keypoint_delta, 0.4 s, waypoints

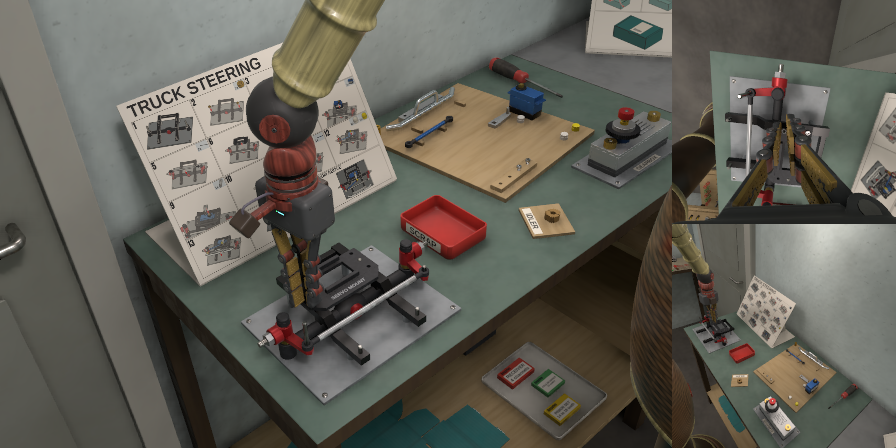R -86 661 713, 1 100 0, -74 1 67, 8. Base. Camera 1621, -4 61 79, 100 7 0

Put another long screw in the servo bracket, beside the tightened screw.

R498500504487500488511500514 B500500500
